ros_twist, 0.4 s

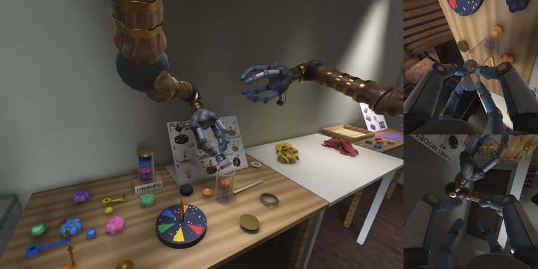R 631 -184 453, 17 95 -26, -78 29 56, 59, tips 0 -39 179, 39 0 179, 0 39 179, -39 0 179. L 593 -52 208, -60 -28 -75, 54 55 -64, 37, tips 0 29 179, 29 0 179, 0 -27 178, -27 1 178. Base. Camera -36 247 516, 89 -32 -33, -33 -94 4

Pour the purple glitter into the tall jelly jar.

right_twist: {linear: {x: -0.001, y: 0.001, z: 0.001}, angular: {x: 0.00, y: 0.00, z: 0.00}}
right_gripper: {position: 0.059}
right_thumb: {thumb_x: 0.000, thumb_y: 0.000, thumb_z: 0.000}
right_index: {index_x: 0.000, index_y: 0.000, index_z: 0.000}
right_middle: {middle_x: 0.000, middle_y: 0.000, middle_z: 0.000}
right_ring: {ring_x: 0.000, ring_y: 0.000, ring_z: 0.000}
left_twist: {linear: {x: -0.045, y: -0.017, z: 0.022}, angular: {x: 0.26, y: -0.58, z: -0.01}}
left_gripper: {position: 0.022}
left_thumb: {thumb_x: 0.000, thumb_y: 0.000, thumb_z: 0.000}
left_index: {index_x: -0.002, index_y: 0.000, index_z: 0.000}
left_middle: {middle_x: 0.000, middle_y: 0.000, middle_z: 0.000}
left_ring: {ring_x: 0.004, ring_y: -0.002, ring_z: -0.002}
cmd_vel: {linear: {x: 0.000, y: 0.000}, angular: {z: 0.000}}
